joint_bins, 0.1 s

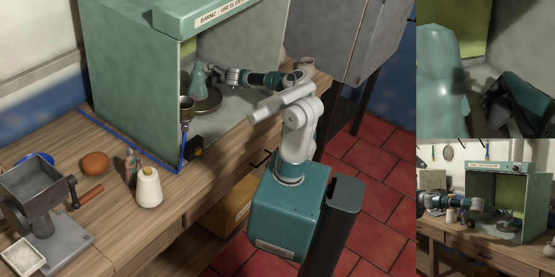R joints 94 81 -120 62 -133 20 -76, 553 -721 34, 55 0 -83, 31 -93 21, 0, tips 21 43 80, 18 44 123, 6 44 74, -10 40 66, -22 39 59. Torso joints 753. Camera -26 810 1183, 25 -70 -67, -92 -38 5

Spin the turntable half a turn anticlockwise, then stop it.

132 130 129 131 130 131 123 0 128 128 128 128 128 128 128 128 128 128 128 128 128 128 128 128
